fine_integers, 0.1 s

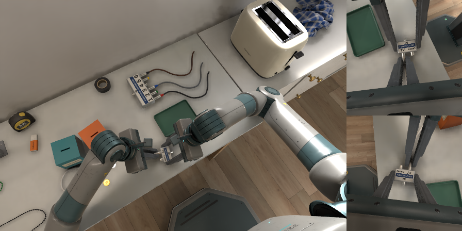R 461 56 818, 11 43 -90, 97 -25 0, 54. L 485 100 818, -11 -43 -90, -97 25 0, 10. Camera 316 162 1649, 29 -22 -93, -51 -86 4
46064,5623,81817,-22270,-17213,-5199,5388,48535,10018,81831,16866,-21750,3934,978

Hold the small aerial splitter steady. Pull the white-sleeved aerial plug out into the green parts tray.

46116,5629,81816,-22290,-17195,-5223,4201,48664,10664,81837,16833,-21748,3921,3
